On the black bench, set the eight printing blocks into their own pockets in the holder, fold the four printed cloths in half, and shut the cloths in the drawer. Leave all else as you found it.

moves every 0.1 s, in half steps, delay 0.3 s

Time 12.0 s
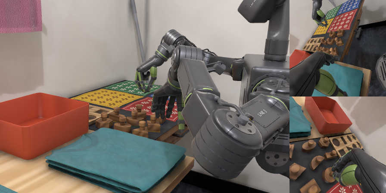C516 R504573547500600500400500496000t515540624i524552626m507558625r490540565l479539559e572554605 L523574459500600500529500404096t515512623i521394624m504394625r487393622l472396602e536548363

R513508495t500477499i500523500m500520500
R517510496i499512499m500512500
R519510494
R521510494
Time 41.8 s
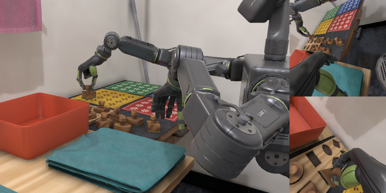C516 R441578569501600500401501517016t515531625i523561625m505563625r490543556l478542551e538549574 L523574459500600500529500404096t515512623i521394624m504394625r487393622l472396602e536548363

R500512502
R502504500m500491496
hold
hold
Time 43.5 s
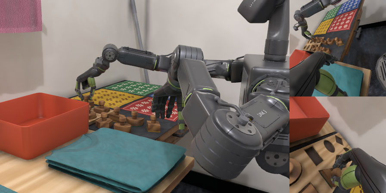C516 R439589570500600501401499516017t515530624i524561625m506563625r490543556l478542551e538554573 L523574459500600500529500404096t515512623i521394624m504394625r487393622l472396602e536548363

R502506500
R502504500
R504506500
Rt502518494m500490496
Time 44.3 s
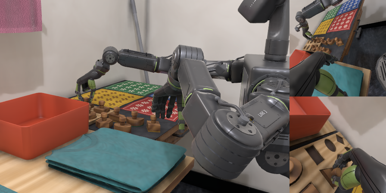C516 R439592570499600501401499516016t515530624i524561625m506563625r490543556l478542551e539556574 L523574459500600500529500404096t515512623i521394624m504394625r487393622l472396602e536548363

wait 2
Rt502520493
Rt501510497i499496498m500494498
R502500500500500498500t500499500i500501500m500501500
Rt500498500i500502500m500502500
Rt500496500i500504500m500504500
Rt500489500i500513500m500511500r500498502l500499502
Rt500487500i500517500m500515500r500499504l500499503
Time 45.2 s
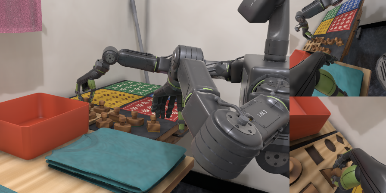C516 R439592570500600502401499516018t515529624i524561625m506564625r490543556l478542551e538556573 L523574459500600500529500404096t515512623i521394624m504394625r487393622l472396602e536548363

Rt500491500i500512500m500510500r500498507l501497504
Ri500504500m500503500l501499505
Rr500500504
Rr500500502l500500503
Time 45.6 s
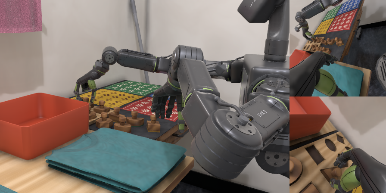C516 R439592570500600502401500516040t515519625i524574625m506575626r490542558l478541553e538556573 L523574459500600500529500404096t515512623i521394624m504394625r487393622l472396602e536548363

Rr500500502
Rl500500502
hold
Rr500499501
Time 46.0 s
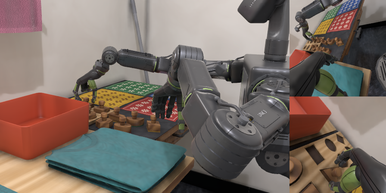C516 R439592570500600502401500516047t515515625i524578625m506578626r490541564l478539558e538556573 L523574459500600500529500404096t515512623i521394624m504394625r487393622l472396602e536548363

hold
R502486500l501500500
R502472500
R506454497
R513442493
R524450487500492500500
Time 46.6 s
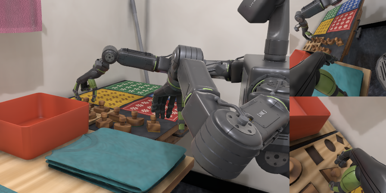C516 R439590570500600502401500516047t515515625i524578625m506578626r490540566l479539560e538555573 L523574459500600500529500404096t515512623i521394624m504394625r487393622l472396602e536548363

R537472478500480500500
R550488472498472500500
R559494465498468500500
R563498459500466500500
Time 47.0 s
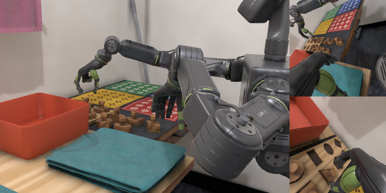C516 R442580567500600502401500511047t515515625i524578625m506578626r490540566l479539559e539551575 L523574458500600500529500404096t515512623i521394624m504394625r487393622l472396602e536548363

R566498457500466500500e535514540
R566498457498468498500
R566498457498468498500
R566498457498466498500
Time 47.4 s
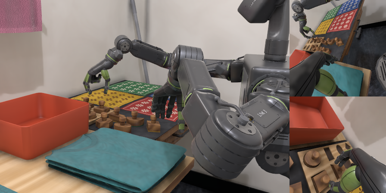C516 R455580559499600502401499487047t515515625i524578625m506578626r490540566l479539559e547556585 L523574459500600500529500404096t515512623i521394624m504394625r487393622l472396602e536548363

R563498459498466500500
R563498459500468500500
R564498457500468498500
R564498457498468498500
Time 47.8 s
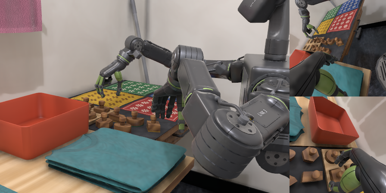C516 R469580550500600501407500463047t515515625i524578625m506578626r490540566l479539559e553559592 L523574459500600500529500404096t515512623i521394624m504394625r487393622l472396602e536548363

R564498457498466498500
R563498459500468500500e518502514
R566496457500468500500
R563496459498468498500
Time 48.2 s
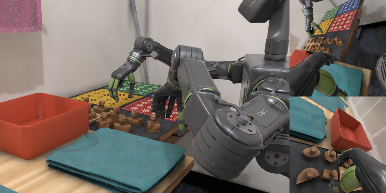C516 R483580541500600501419500442047t515515625i524578625m506578626r490540566l479539559e558561596 L523574459500600500529500404096t515512623i521394624m504394625r487393622l472396602e536548363

R564498457498466498500
R561498459500466500500
R559500463500468498500
R552512468498472498500
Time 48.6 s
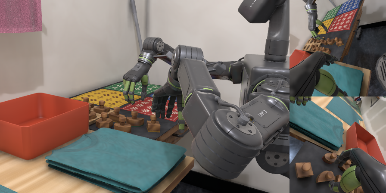C516 R497580532500600501436501423047t515515625i524578625m506578626r490540566l479539559e561562598 L523574459500600500529500404096t515512623i521394624m504394625r487393622l472396602e536548364

R541526475498480500500
R526540483500490500500
R511550493
R504548498
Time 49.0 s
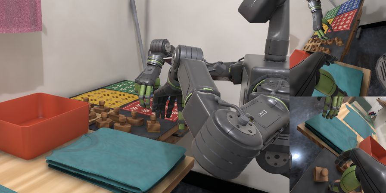C516 R509582524500600501455501411047t515515625i524578625m506578626r490540566l479539559e562564598 L523574459500600500529500404096t515512623i521394624m504394625r487393622l472396602e536548364

R502536500
R502520500
R500508500
hold
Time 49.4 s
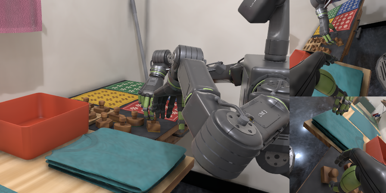C516 R511592523500600501458501409047t515515625i524578625m506578626r490540566l479539559e565569599 L523574459500600500529500404096t515512623i521394624m504394625r487393622l472396602e536548364

hold
R502498500t500502500i500499500m500498500
R502496500t500505500i500495500m500495500
R502494500t500505500m500495500
Rt500505500i500495500m500494500
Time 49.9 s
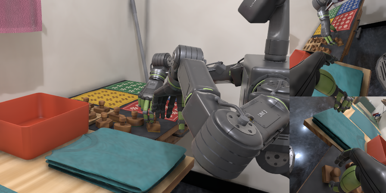C516 R511594522500600501457501410047t515515625i524578625m506578626r490540566l479539559e565571599 L523574459500600500529500404096t515512623i521394624m504394625r487393622l472396602e536548364

Rt500505500i500495500m500494500
Rt500504500i500495500m500494500
Rt500505500i500495500m500494500
Rt500505500i500495500m500494500
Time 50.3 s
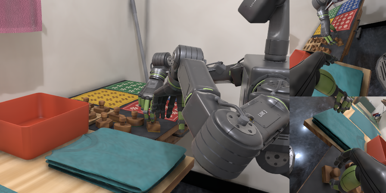C516 R511593522500600501457501409035t515521625i524572625m506571626r490540566l479539559e565570599 L523574459500600500529500404096t515512623i521394624m504394625r487393622l472396602e536548364

Rt500505500i500495500m500494500
Rt500505500i500495500m500494500
Rt500501500i500495500m500499500
Rt500500499i500495500m500500499
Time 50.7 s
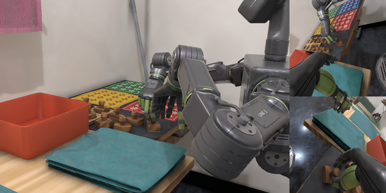C516 R511593522500600501457501409023t515527625i524565625m506563626r490540566l479539559e565570599 L523574459500600500529500404096t515512623i521394624m504394625r487393622l472396602e536548364

Rt500506498i500498499m500496498
Rt501515496i499496498m500492497r500501498l500500498
Rt502520495i498494498m499491497r500500497
Rt502518495i498493498r500500497l501500497
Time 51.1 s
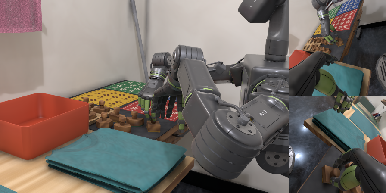C516 R511593522500600501457501409020t515526625i524561626m506562626r490540566l479539559e565570599 L523574459500600500529500404096t515512623i521394624m504394625r487393622l472396602e536548364

Rr500500497
Ri499492497r500500497l501501498
Rm500491496r500500497l500500498
hold
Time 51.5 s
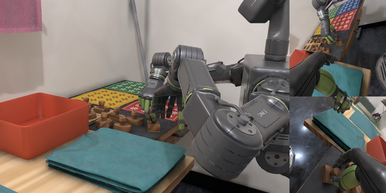C516 R511593522500600501458501409017t515529624i523562626m506561626r490540563l479539557e565570599 L523574459500600500529500404096t515512623i521394624m504394625r487393622l472396602e536548364

Rt501516496r500501497l500500498
hold
R500500500r500501498l500501498
hold
Rt500517495r500501498l500501498
Rt500519494i499492497m500491496
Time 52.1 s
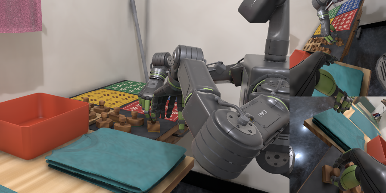C516 R511593522500600501457501410017t515529625i524561625m506560625r490541558l479540553e565570599 L523574459500600500529500404096t515512623i521394624m504394625r487393622l472396602e536548364

Rr499501499l500501499
R502492500t500520494i498491497m500490496r499501499
R502478500
R500460500
R500444500t501520494r500501500
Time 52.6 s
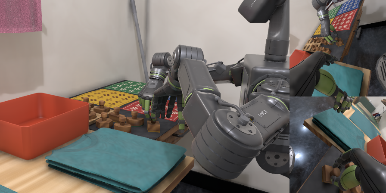C516 R511593522500600501457501410017t515529625i524561625m506560625r490542556l478541551e565571599 L523574459500600500529500404096t515512623i521394624m504394625r487393622l472396602e536548364

R500436500e484464498
R498430504
R487442509500506500500t501521493m499489495
R472464515500516500500i499490497m499488495
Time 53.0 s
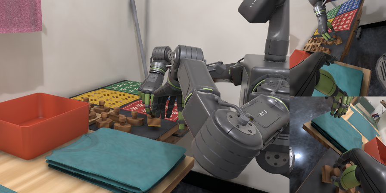C516 R511586522500600501457501410017t515529625i523561625m507561626r490543556l478542551e563567598 L523574459500600500529500404096t515512623i521394624m504394625r487393622l472396602e536548364

R459482523500524500500t502522493
R448494530500532500500
R442498531500534500500
R440498531500534500500
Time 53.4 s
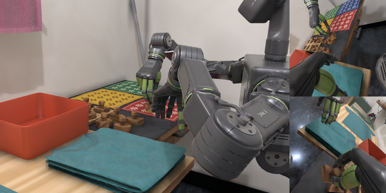C516 R508574524500600501452501412017t515529624i524561625m506561626r490543556l478542551e560560597 L523574459500600500529500404096t515512623i521394624m504394625r487393622l472396602e536548364

R440498531500534500500
R440500531500534500500
R440498533500534502500
R440498533500534502500
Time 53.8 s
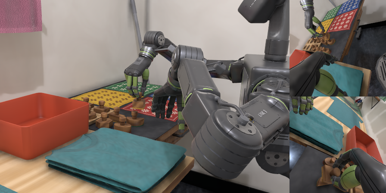C516 R495573531501600501432501426017t515529624i524561625m506561626r490543556l478542551e558559596 L523574459500600500529500404096t515512623i521394624m504394625r487393622l472396602e536548364

R442498531500534500500
R442498531502534500500
R442498531502534502500e480480483
R442498533500534502500e480484481
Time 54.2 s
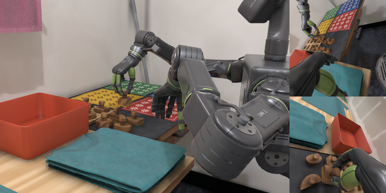C516 R481574538501600500416501446017t515529624i524561625m506561626r490543556l478542551e555558594 L523574459500600500529500404096t515512623i521394624m504394625r487393622l472396602e536548364

R440496533500536502500e475488475
R440498531502536500500e473484471
R442500531502534500500
R442496531500534502500
